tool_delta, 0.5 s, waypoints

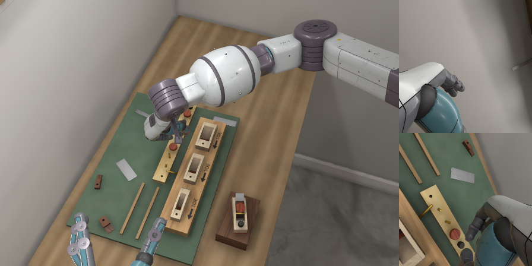R -62 1033 733, 49 81 33, -87 49 9, 6, tips 24 40 133, 26 77 135, 9 54 93. L -137 702 299, 5 -17 98, 100 -1 -5, 119, tips 22 14 152, 30 -130 154, 6 -130 154. Base. Camera 1130, 1 81 58, 100 -1 0

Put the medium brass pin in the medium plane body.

R522513493510473563499t500500500i500500500m500501499 L500500500 B500500500
